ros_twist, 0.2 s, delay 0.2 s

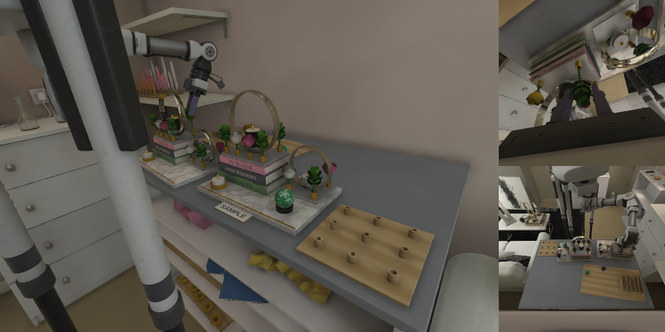R 717 64 189, -29 31 -90, -74 -67 1, 35. Base. Camera -133 -405 351, 88 26 -39, 25 -96 -7

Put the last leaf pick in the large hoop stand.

twist: {linear: {x: 0.000, y: 0.003, z: -0.021}, angular: {x: 0.00, y: 0.00, z: 0.00}}
gripper: {position: 0.033}
cmd_vel: {linear: {x: 0.000, y: 0.000}, angular: {z: 0.00}}
